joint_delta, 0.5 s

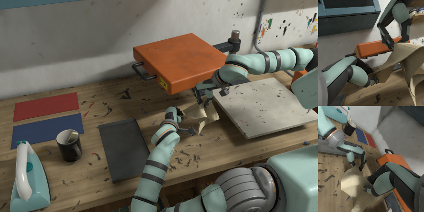R joints 117 27 -74 89 -126 80 -147, 491 145 181, 0 0 -100, 79 62 0, 4, tips 13 26 104, 18 42 105, 4 43 105. L joints 19 53 1 130 59 -49 62, 519 215 118, 43 -61 -66, -85 -4 -52, 2, tips 13 -31 105, 18 -44 106, 4 -46 105. Torso joints 184. Camera -271 556 832, 75 -24 -61, -32 -95 -1

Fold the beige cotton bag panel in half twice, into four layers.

R464535513536533457427497t500502500i500499500m500499500 L536566470513518477443498t500497499i500502499m500501500
